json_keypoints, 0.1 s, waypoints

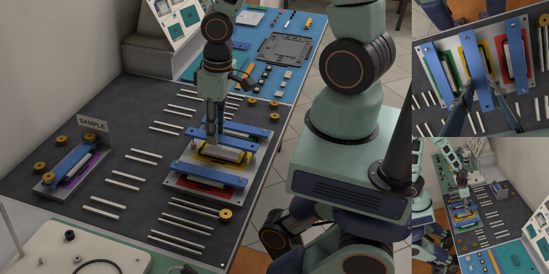R 310 -2 862, 1 0 -100, -2 100 0, 29. Base. Camera 22 748 1477, 30 -73 -62, -92 -38 0
{"arm": {"points": [308.4, -1.9, 982.4, 310.3, -26.6, 862.4, 309.3, 22.5, 862.4]}, "base": [0.0, 0.0, 0.000]}

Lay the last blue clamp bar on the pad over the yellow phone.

{"arm": {"points": [307.8, -1.5, 981.6, 309.6, -21.4, 861.6, 308.7, 18.0, 861.6]}, "base": [0.2, 0.0, 0.000]}
